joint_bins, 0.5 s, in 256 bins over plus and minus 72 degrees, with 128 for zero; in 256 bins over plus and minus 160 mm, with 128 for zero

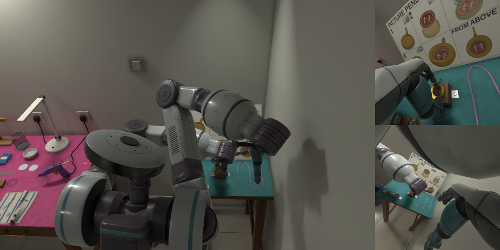R joints 152 -22 55 143 69 116 57, 329 -388 382, 0 0 -100, 100 0 0, 119, tips 21 -14 152, 30 130 154, 6 130 155. L joints 119 0 -93 103 57 -114 129, 611 -218 42, 0 0 -100, -85 -52 0, 28, tips 24 -24 133, 25 -92 136, 9 -54 92. Torso joints 318. Base. Camera -445 -343 1145, 77 20 -60, 19 -98 -8

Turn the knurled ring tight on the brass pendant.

128 128 128 128 128 128 128 255 128 128 128 128 128 128 128 128 128 128 128 128 128 128 128 128 47 128 124 128 128 132 128 128 128 128 128 128 128 128
